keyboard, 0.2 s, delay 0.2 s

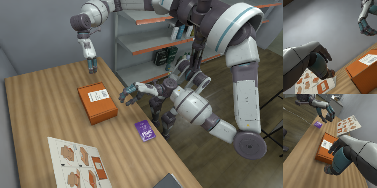R -222 606 752, 0 100 2, 36 2 -93, 56, tips 21 20 153, 30 96 155, 6 96 154. L 3 606 504, -70 60 -38, 58 79 19, 39, tips 21 -28 153, 30 -87 155, 6 -88 154. Base. Camera 1562, 10 73 68, 99 -14 0

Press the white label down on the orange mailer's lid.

R> d6 f5 s15 e8 x1 L> a11 f4 s1 e6 l6 x6 thumb 0 1 0
